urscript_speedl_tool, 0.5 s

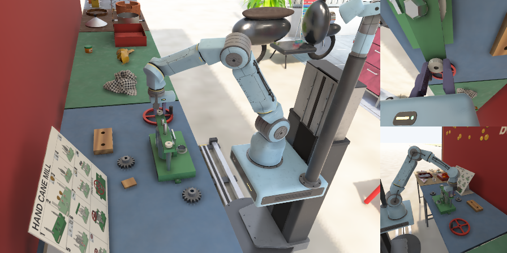R -110 682 1096, -1 100 2, -95 0 -30, 26. Base. Camera 1650, 3 57 82, 100 -5 0

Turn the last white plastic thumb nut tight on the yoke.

speedl(in_tool([-0.021, -0.016, 0.001, 0.03, -0.01, 2.19]), a=5)
rq_move(198)
set_base([0.000, 0.000, 0.000])
